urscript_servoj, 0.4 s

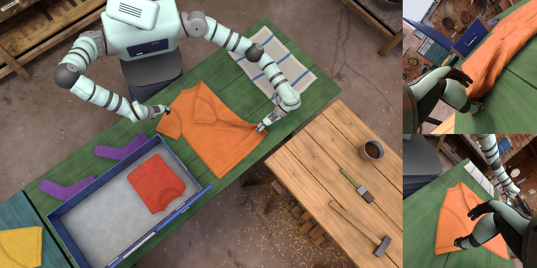R joints 140 49 -130 114 -13 31 91, 422 -25 127, 0 0 -100, -21 98 0, 55, tips 13 5 105, 18 73 106, 4 73 106. L joints 49 65 -20 52 147 -95 -52, 581 440 40, 10 -24 -97, -44 86 -26, 50, tips 13 -8 105, 18 -71 105, 3 -71 105. Torso joints 159. Base. Camera 977 -9 1470, -29 10 -95, 27 96 2
servoj([2.4423, 0.8586, -2.2679, 1.9918, -0.2283, 0.5414, 1.5805]) # right
rq_move(80) # right
set_thumb([0.013, 0.005, 0.105]) # right
set_index([0.018, 0.073, 0.106]) # right
set_middle([0.004, 0.073, 0.106]) # right
servoj([0.8567, 1.1411, -0.3511, 0.9048, 2.5610, -1.6632, -0.9025]) # left
rq_move(96) # left
set_thumb([0.013, -0.008, 0.105]) # left
set_index([0.018, -0.071, 0.105]) # left
set_middle([0.003, -0.071, 0.105]) # left
set_torso([0.159])
set_base([0.000, 0.000, 0.0000])

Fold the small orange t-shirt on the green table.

rq_move(79) # right
servoj([0.9113, 1.1353, -0.3622, 0.8429, 2.5686, -1.7104, -0.8920]) # left
set_thumb([0.013, -0.008, 0.104]) # left
set_index([0.017, -0.071, 0.106]) # left
